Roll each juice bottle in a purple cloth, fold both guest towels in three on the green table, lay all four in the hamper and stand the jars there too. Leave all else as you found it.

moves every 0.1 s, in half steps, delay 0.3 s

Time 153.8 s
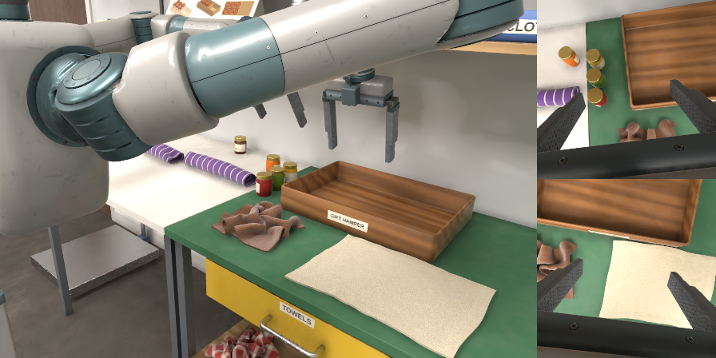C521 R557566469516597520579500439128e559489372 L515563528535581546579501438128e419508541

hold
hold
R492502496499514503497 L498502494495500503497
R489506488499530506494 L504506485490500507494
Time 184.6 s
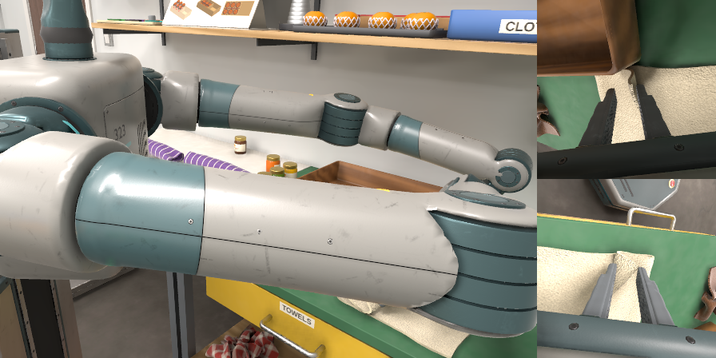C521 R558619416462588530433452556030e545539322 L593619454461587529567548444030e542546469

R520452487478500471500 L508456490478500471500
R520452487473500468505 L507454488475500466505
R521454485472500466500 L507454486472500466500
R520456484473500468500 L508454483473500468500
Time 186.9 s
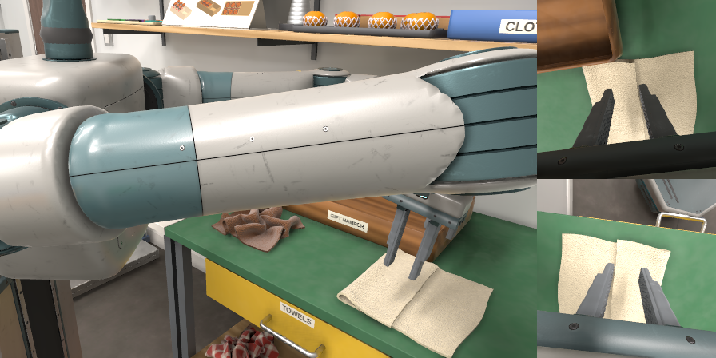C521 R567604410490599508424488564038e544516327 L598604448490599508576513436038e537537493

R556548447491500487500 L564550449490500485500
R542546462493500490500 L549546462
R525544476 L530544477
R513544487 L515542487e502522467
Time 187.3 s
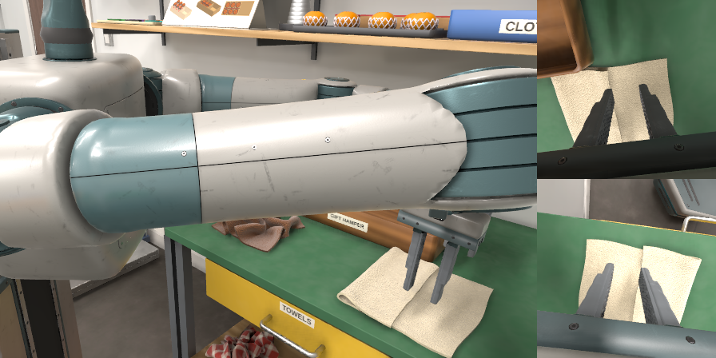C521 R575611403496600503423495564038e544519327 L608611442495600503577505436038e539541486

R507542493 L507542493e500520476
R504542495 L504542495
R504540495 L504540495
R502528496 L501528494
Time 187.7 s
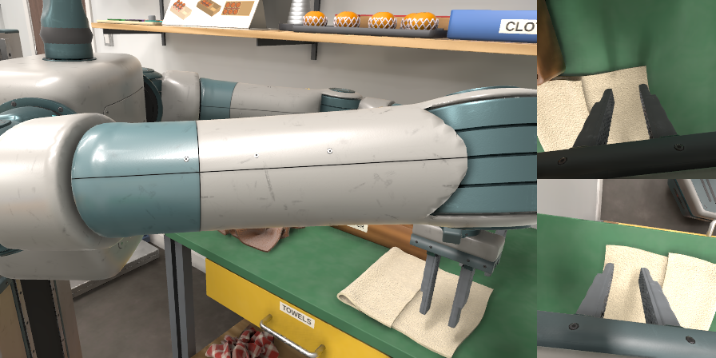C521 R581619398500600500423500564038e545522326 L615619437499600500577500436038e540545479

L501514497
hold
hold
hold
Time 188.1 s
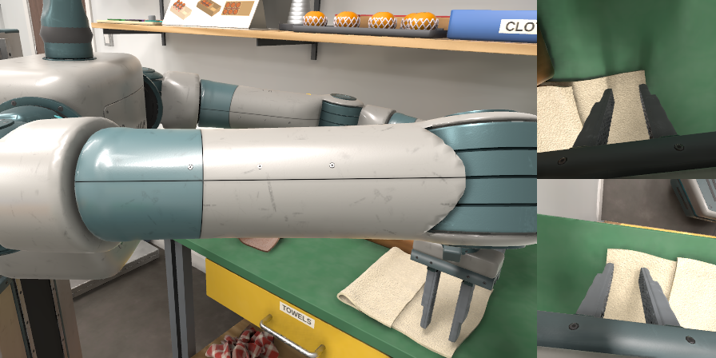C521 R582625397500600500423500564038e545527327 L616625436500600500577500436038e541548476

hold
R499504498 L497504499
R497510499 L497508499
R497514499 L497512499
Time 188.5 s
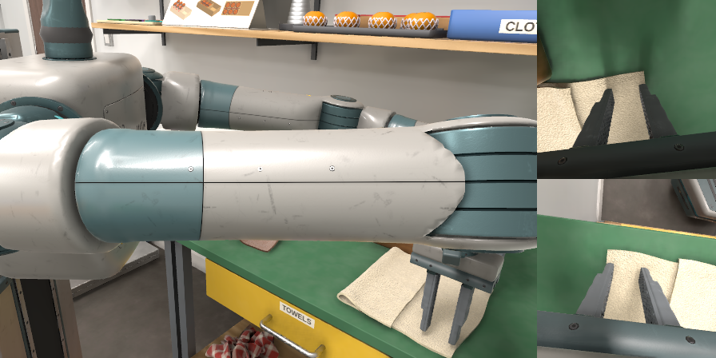C521 R582626397500600500423500564038e545527327 L616626436500600500577500436038e541549476

R498514501 L497514499
R498512501 L496512501
R497510499 L496510501
R497508499 L497506499
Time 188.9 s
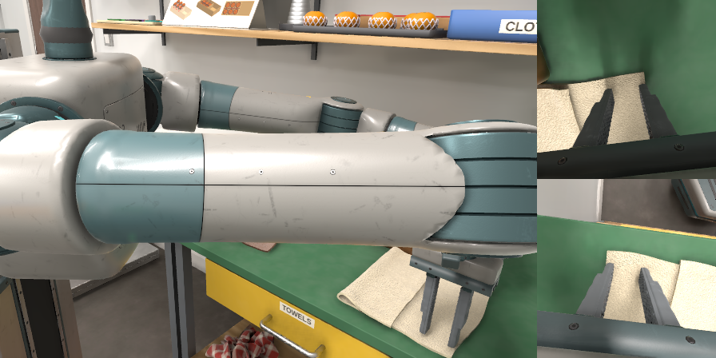C521 R582628397500600500423500564038e545528327 L616628436500600500577500436038e541549475

R497508499 L497506499
hold
hold
hold
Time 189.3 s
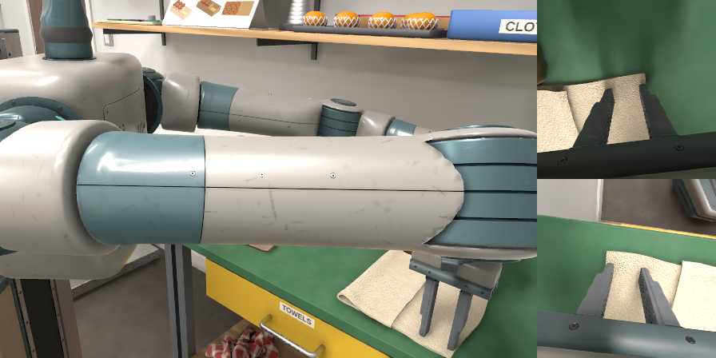C521 R582629397500600500423500564038e546529327 L616629436500600500577500436038e540551475

R496506501 L496504501
R494506502500500500493 L494504502500500500493
R492506503 L492504503
R492506503500500500493 L492504506500500500493
R492506503 L492504506
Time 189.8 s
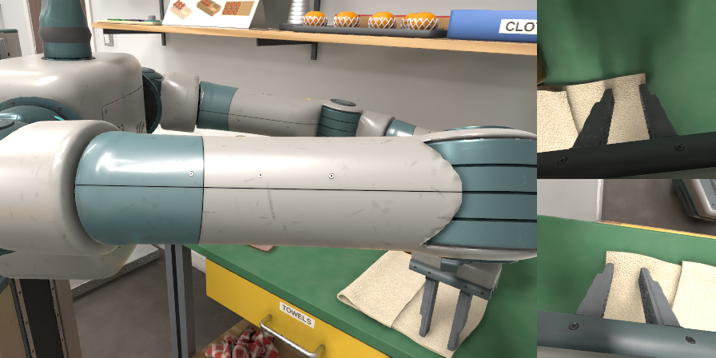C521 R582629397500600500423500564038e546530327 L616630436500600500577500436038e540551475

R492506503500500500493 L492504506500500500493
R491506504 L490504507
R491506504500500500493 L490504507500498500493
R489506505e501502509 L490504507
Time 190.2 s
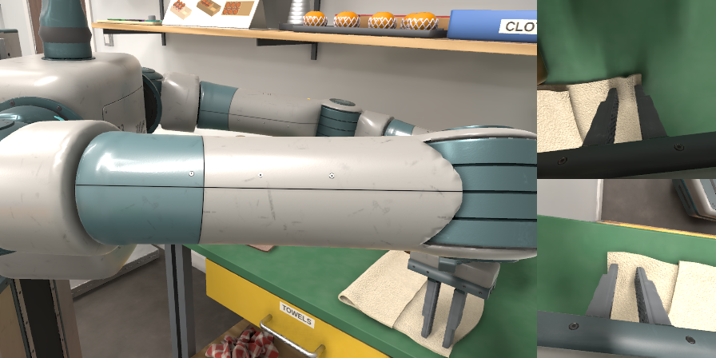C521 R582629397501600500424500564026e546529327 L615630436500600500577499436025e540551476

R491506504498500501495 L490504507501500502496
R489506505 L488504508501500502500
R491506504498500501497
hold
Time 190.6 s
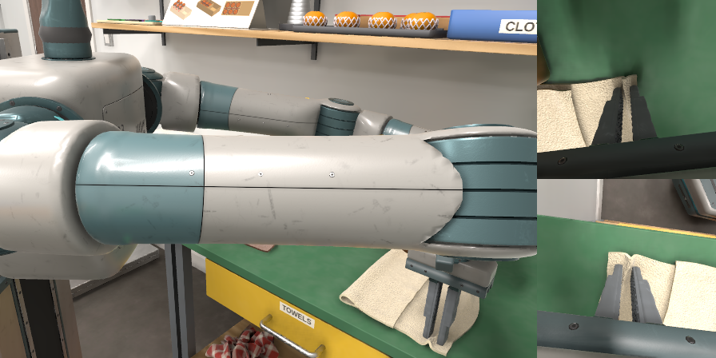C521 R581629398501600500424501564008e546528328 L615630437501600499577499436007e540551479

R492506503501498502504
hold
R493506500501500502497
L493504504
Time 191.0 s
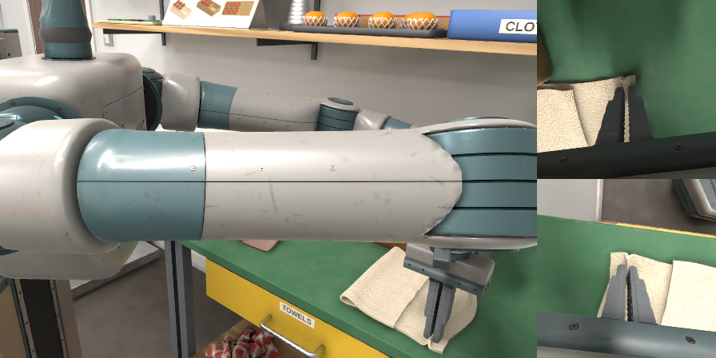C521 R580629398501600499424501565004e546528329 L614630437501600499577499436007e540551480

R494506502501500502504
hold
hold
hold
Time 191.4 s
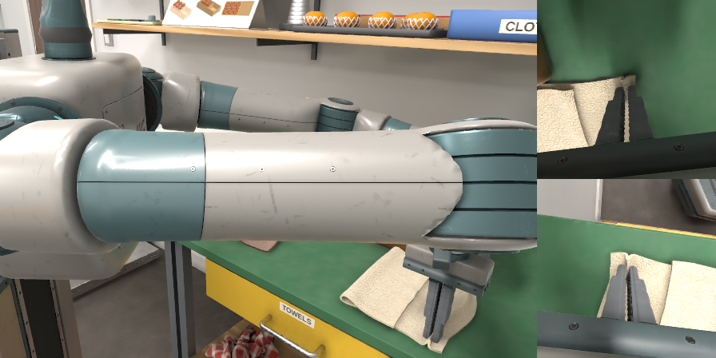C521 R580629399501600500423501564004e546528328 L614630437501600499577499436007e540551480

R498498501500500500500 L498498501500500500500
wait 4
R498500501500500500497 L496500501500500500497
hold
hold
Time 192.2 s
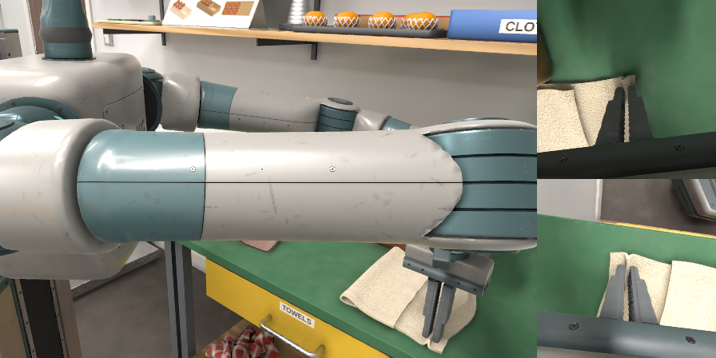C521 R580629399501600500423501564007e546528328 L614629437501600499577499436007e539551480

hold
hold
L498500501500500500504
hold
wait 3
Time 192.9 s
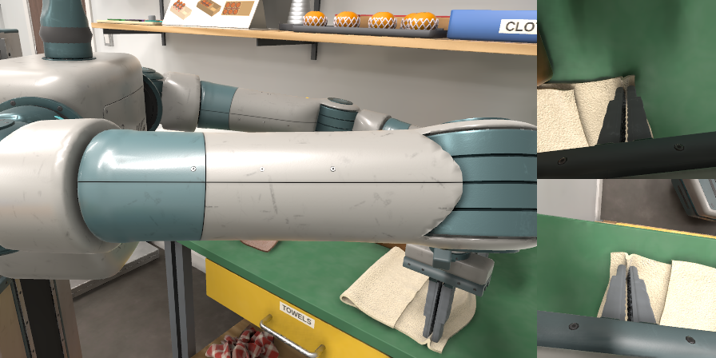C521 R580629399501600500423501564004e546528328 L614629437501600499577499436004e539551480

hold
R496492501499500498500 L495488503501500497500
R492482503497500495500 L492478506499500496500
R490472507494500492500 L488466508497500492500
R488464508492500491500 L486458507493502490500
R485462510490500490500 L482454510489500488500
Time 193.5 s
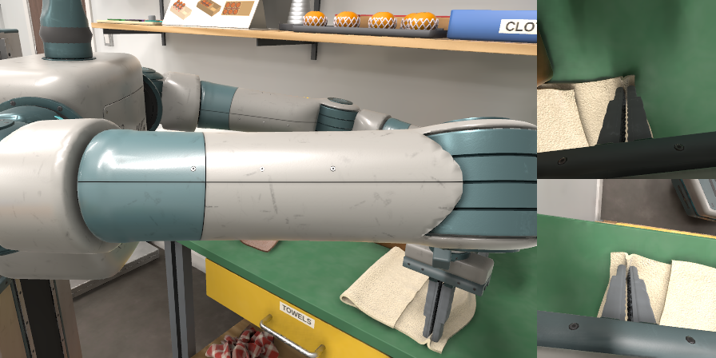C521 R580629399501600500423501564004e546528328 L614629437501600499577498436004e539551480

R482462512489500488500 L479456515489500488500
R477464516488500486500 L473458521488500486500
R474466518488500486500 L470462523488500486500
R474472518489500488500e495466539 L469468521489500488500
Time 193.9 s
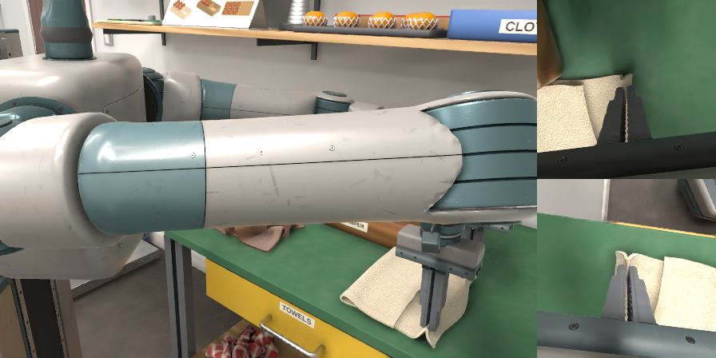C521 R578624400506600495423508564004e545523330 L612623439507600496576492436004e537548489

R475480517492500488500 L472476519492500491500
R479486515493500490500 L475482517493500493500
R480488513494500492500 L474486515493500493500
R480490513494500492500 L474490515493502493500e478500542
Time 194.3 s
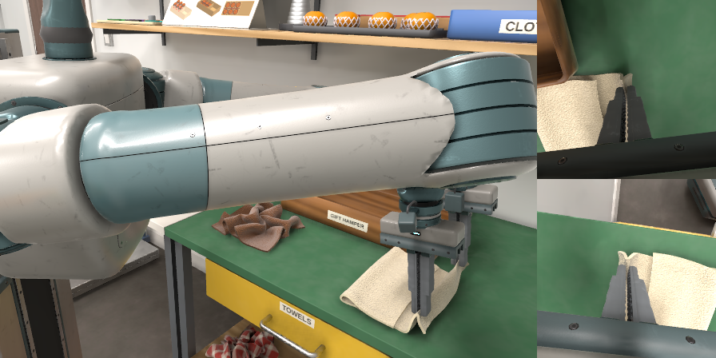C521 R574618403514598489424518563004e544516337 L607617443515598489575482437004e532547505

R477492513493500493500 L475492517493502493500
R476494514493500493500 L475494517493500493500
R477496513494500492500 L474496515494500492500
R479498515494500492500 L475498517494500492500
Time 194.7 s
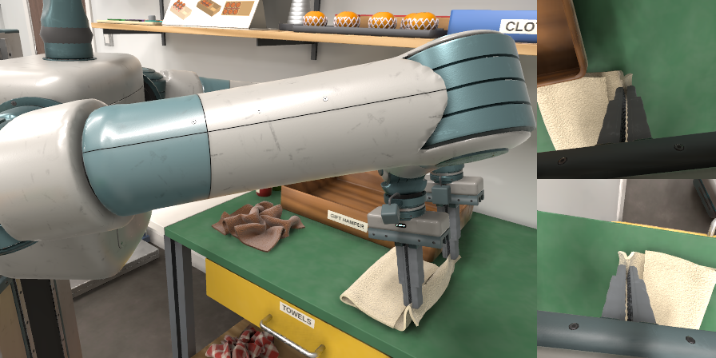C521 R572617406518597486425523562004e544513340 L604615445518597486575477437004e528547511

R479500515494500492500 L475498517494500492500
R479502515494500492500 L475500517493500493500
R477502516494500492500 L474502518493500493500
R475506517492500491500 L470508520492500491500
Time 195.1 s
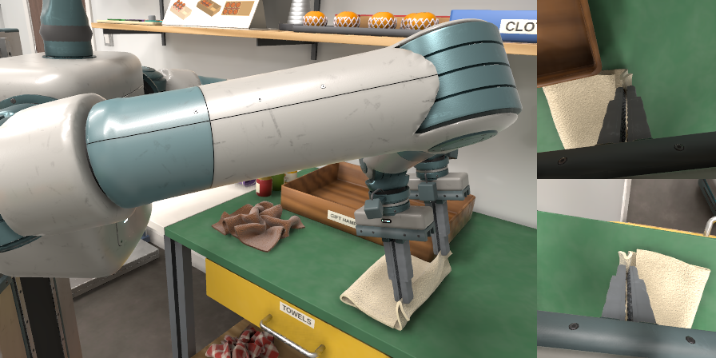C521 R568617408523596483427529562004e543511346 L600615449523596483573471438004e523548520

R470510520490500490500 L465514524490500490500
R469516521489500488500 L464520525489500488500
R470518520491500487500 L467520522489500488500
R479514512 L476516514
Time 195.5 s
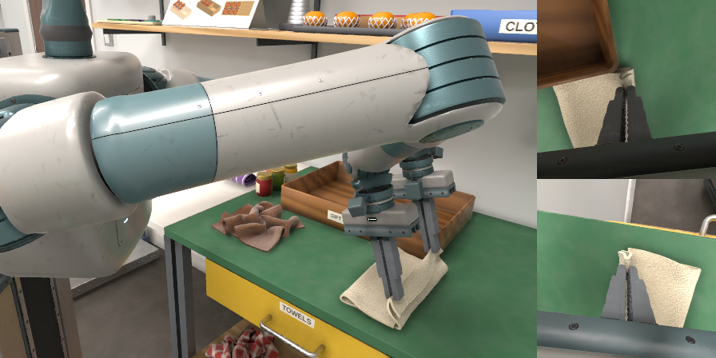C521 R565618411527594479428534560004e543511351 L596616452527594479572466440004e519549525

R489508505
hold
hold
L497498499
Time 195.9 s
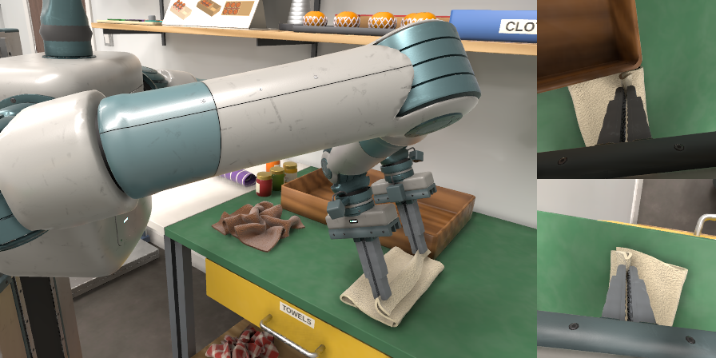C521 R561620414532591475430541559004e542512360 L591619455532591475570459442004e511552533

hold
hold
hold
L499498496
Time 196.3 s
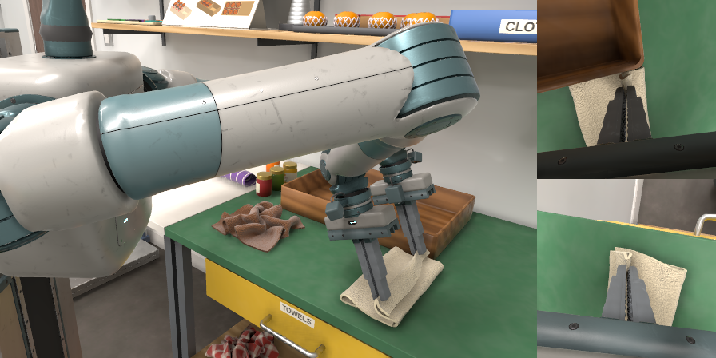C521 R561621414533591475430541559004e542512360 L591620455532591475570459442004e510553533

hold
hold
hold
R492502503494500492500 L492504506494500492500
R487506506488500486500e493518543 L485510510490500485500
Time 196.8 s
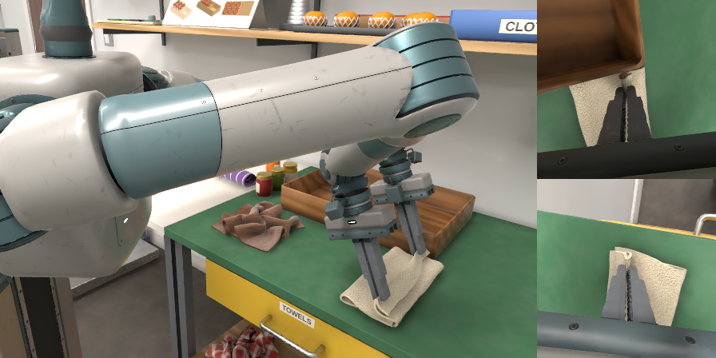C521 R561621414533591475430541559004e542512360 L591620455532591475570459442004e510553533

R485508510488500486500e495526539 L480512513
R485508510e500532524 L480512513
Le486504512
L493504500499500498500
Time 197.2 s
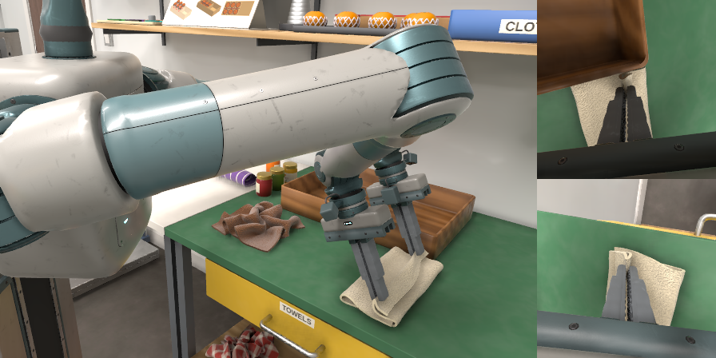C521 R560622415536589472432546557004e541513363 L590621456536589472568454443004e508554535

R497500499 L496500498
hold
hold
hold
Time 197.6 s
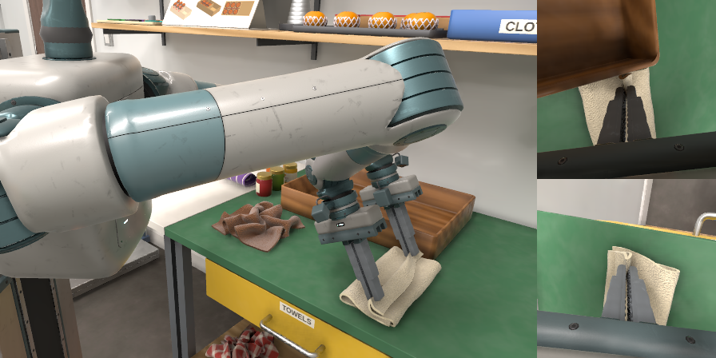C521 R558623416538587470433549556004e541516366 L588622457538588471567452444004e504555539

R496498498500500500511 L496498501500500500511
R493496500500500500518 L494496502500500500518
R492494503 L492494503
R492492506502500499508 L492492503500500500508
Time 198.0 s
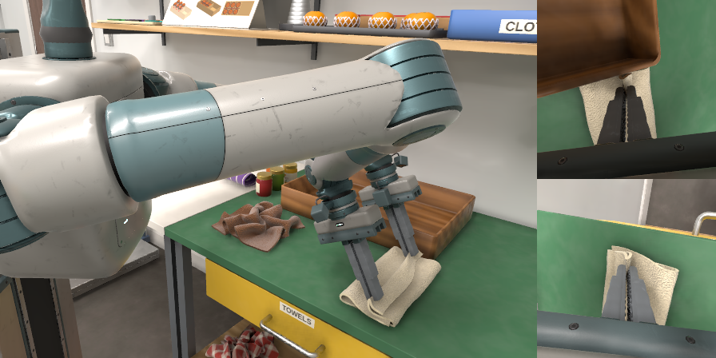C521 R558623416538587470433549556004e541516366 L588622458538588471567452444004e504555539

R492492503 L492492503
R492490503 L492488503
R489478505500500500500 L489476505
R486462507 L484462508
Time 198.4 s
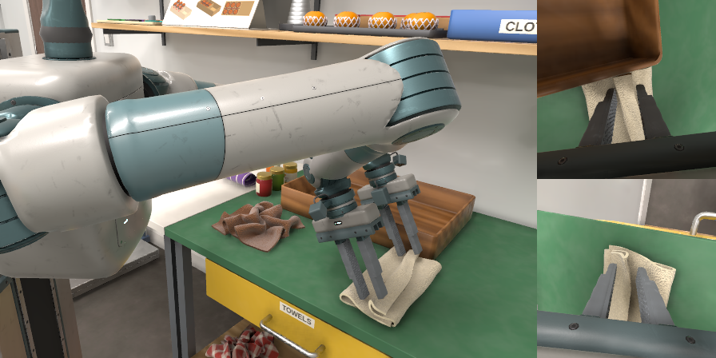C521 R557622417538587470433548557030e541516367 L587622458538588470567452444030e503555540

R483450511 L483450511
R480446513501500502507 L480444513503500501506
R471444522508500512500 L472444516510500510500
R463444530516500520508 L460444520516500520507
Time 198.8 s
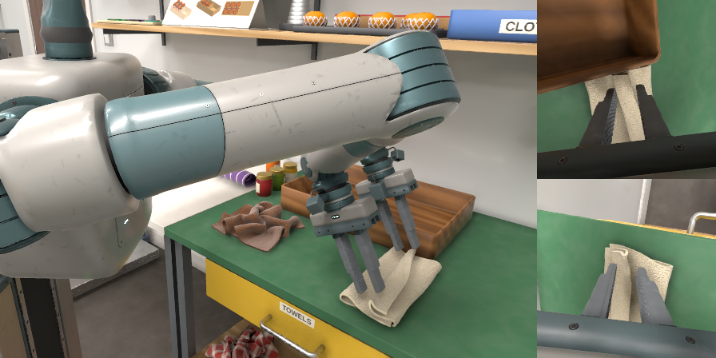C521 R555617419539587470433548557030e540513367 L585617460538588470567452444030e501553541

R457444536523500530500 L454444522522500529500
R452444540527500532507 L451442524527502532507e536444475
R452442543528500534500 L448442526528502534500e539442471
R453442541527500532500e507502464 L449444528528500534500e537444470
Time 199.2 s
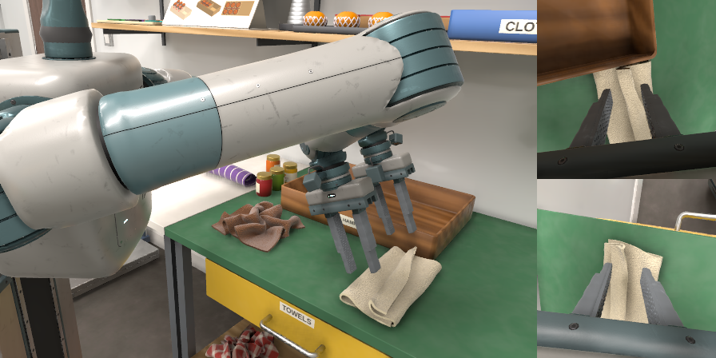C521 R551610422532591475430541559043e540510365 L581610463533591475570459442043e501549542

R465458531519500524500 L460458520520500525500
hold
hold
R496496501
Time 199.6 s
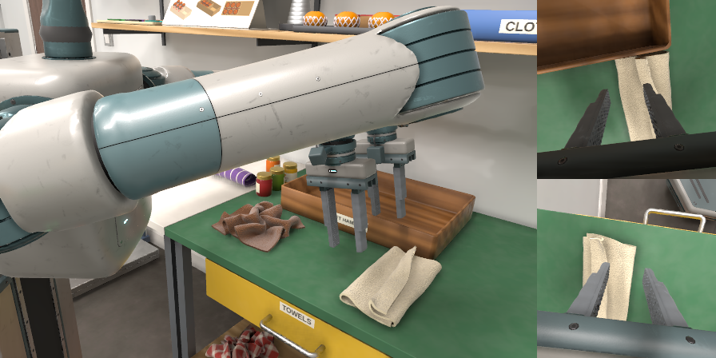C521 R543600430514599490424517563050e541508356 L573600467514598490575482437050e507538538

hold
hold
R520518484504500507513 L510516486506500505513
R543538471511500512526 L524538474511500512526
R562556460514500517500 L536554464514500517500
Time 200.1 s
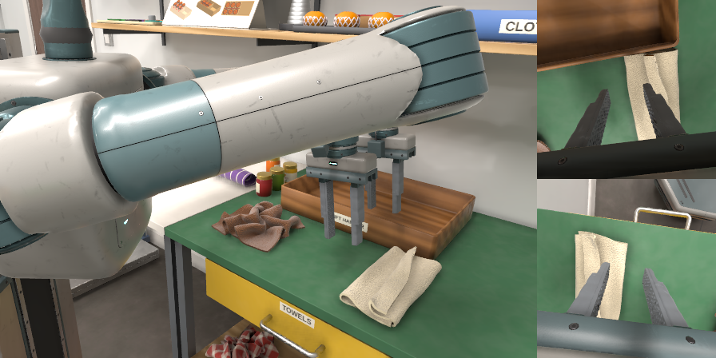C521 R542599431511599491424514564050e541508355 L572599468511599491576486436050e508537537

R570562457516500520514 L540562459516500520540
R570564457516500520500 L538562460516500520500
R563562462515500519500 L536560464515500519500
R545558470511500512500e507560461 L524554474511500512500
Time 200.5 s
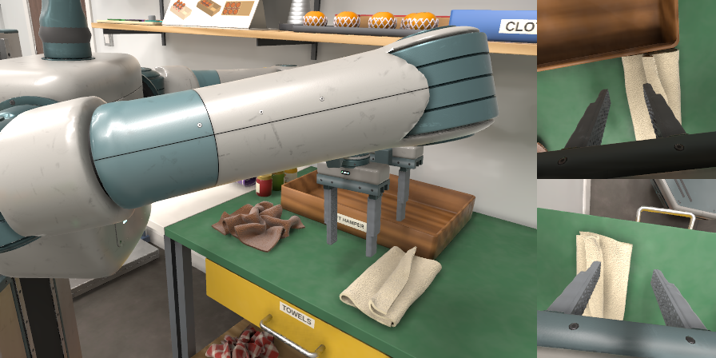C521 R549605427504600496423506564089e544517345 L576605464504600497577494436062e517539528

R524552481 L513550484
R507550493 L503548493
R501544497 L499546498
R499532498 L499532498
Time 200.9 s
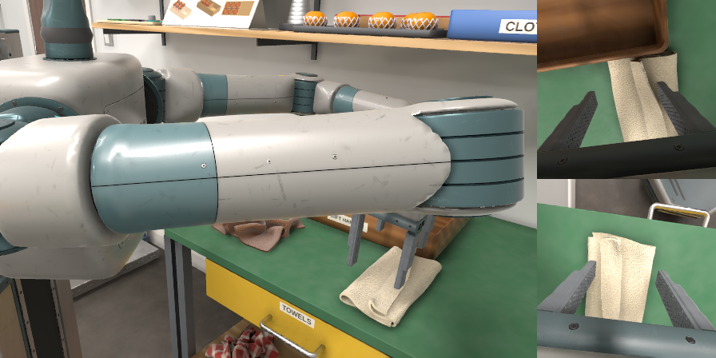C521 R558614422494600503423494564090e546526338 L581614459495600503576506436090e525542518

L499518498
hold
hold
hold
